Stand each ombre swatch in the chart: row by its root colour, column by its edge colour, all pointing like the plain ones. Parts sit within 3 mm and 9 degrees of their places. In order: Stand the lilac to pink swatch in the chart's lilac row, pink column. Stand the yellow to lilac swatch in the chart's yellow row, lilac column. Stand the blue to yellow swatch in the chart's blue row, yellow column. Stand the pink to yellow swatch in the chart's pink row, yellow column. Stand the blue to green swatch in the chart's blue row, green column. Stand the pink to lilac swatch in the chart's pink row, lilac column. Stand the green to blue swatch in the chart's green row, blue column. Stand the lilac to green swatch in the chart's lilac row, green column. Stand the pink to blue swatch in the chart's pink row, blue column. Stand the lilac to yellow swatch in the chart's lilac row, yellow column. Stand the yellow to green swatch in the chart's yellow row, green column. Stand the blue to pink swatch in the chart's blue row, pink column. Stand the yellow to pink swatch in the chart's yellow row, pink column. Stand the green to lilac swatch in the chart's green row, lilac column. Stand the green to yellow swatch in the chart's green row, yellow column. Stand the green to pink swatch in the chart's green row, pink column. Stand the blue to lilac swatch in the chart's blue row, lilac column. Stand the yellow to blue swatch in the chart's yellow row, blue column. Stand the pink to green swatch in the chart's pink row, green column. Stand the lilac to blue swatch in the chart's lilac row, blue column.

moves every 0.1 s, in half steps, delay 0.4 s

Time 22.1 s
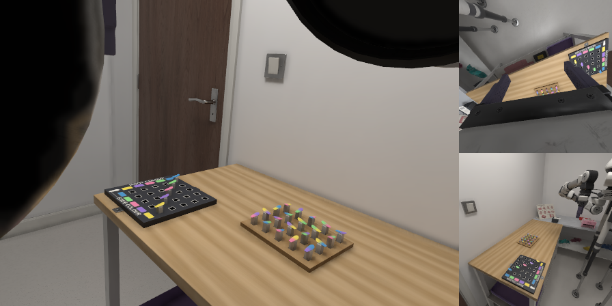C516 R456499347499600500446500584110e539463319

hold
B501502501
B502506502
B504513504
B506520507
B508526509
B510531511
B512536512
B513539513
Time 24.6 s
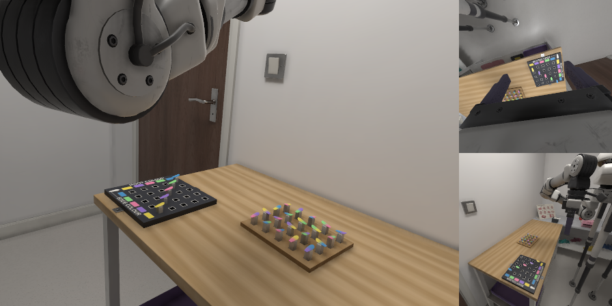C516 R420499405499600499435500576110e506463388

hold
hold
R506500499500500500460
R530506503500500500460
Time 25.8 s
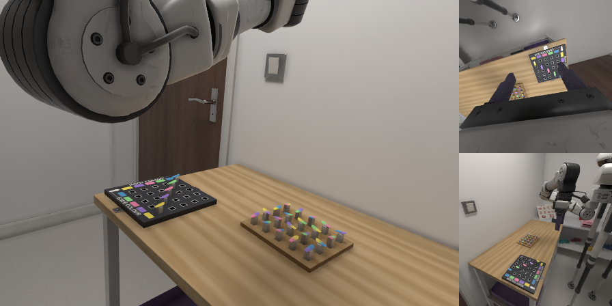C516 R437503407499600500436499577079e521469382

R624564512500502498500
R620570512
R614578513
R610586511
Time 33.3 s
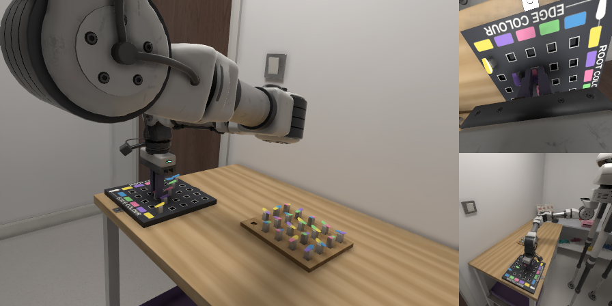C516 R455591440500600500431500573011e524520383

hold
hold
hold
hold
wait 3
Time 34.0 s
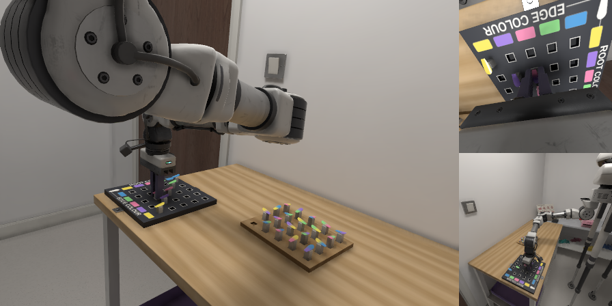C516 R455591440500600500431500573018e524520383

R500480500
R502460500500502500500
R514452499500512500500
R531460493500524500500
R561470486500542500500
R591480481500556500500
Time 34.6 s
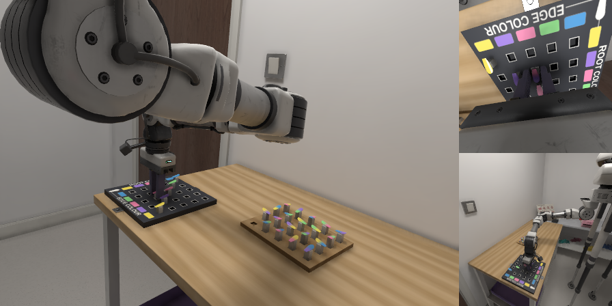C516 R455589440500600500431500573021e524520383

R610490475500566500500e565510429
R616498474500570500500
R618500474500572500500
R620500474500572500500
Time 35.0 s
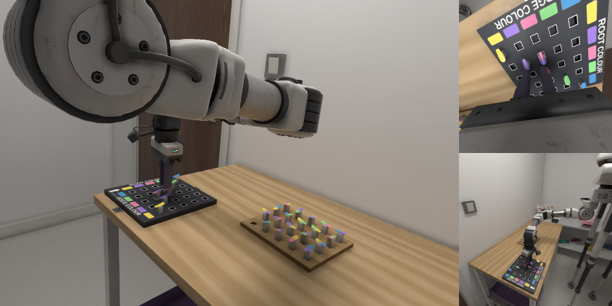C516 R464581439500600500448500585021e529516380

R620500472500574500500
R620502474500574500500
R620500474500572500500
R618500474500570500500e527508431
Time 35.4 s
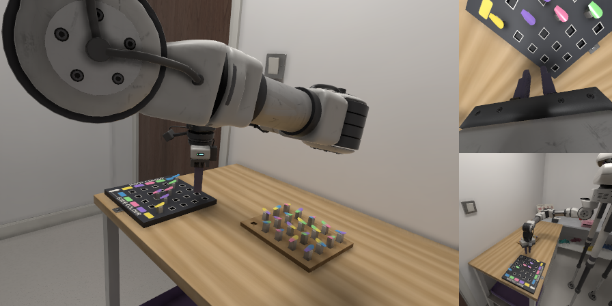C516 R487580434500600500495500600021e542517365

R612500475500568500500e522510436
R600502478500564500500e515510448
R575506484500548498500
R543510492500530498500
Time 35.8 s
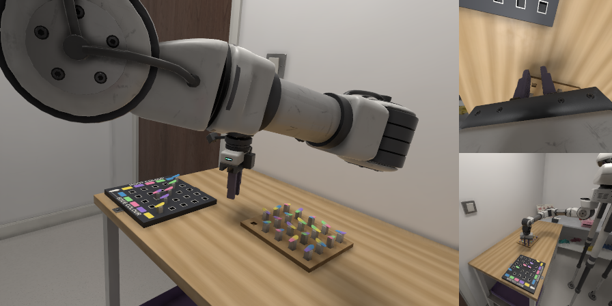C516 R512581428500600500544500590021e551518349

R520512496500514500500
R506512499
hold
hold
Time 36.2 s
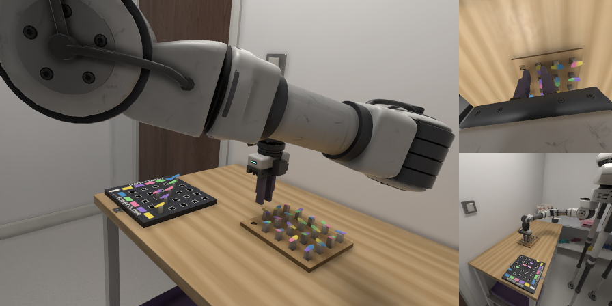C516 R530581424500600500576500565021e555520337

hold
hold
hold
R500522500
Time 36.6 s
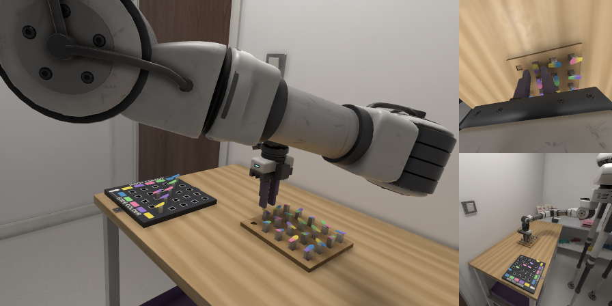C516 R531583424499600500578500562021e555521336

R500540500
R500544498
R500530500
R500516500
hold
R500500500
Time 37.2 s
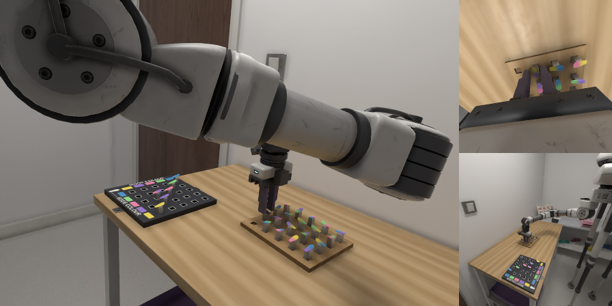C516 R531588424499600500578500563021e554523336

R500500500500500500487
hold
hold
hold
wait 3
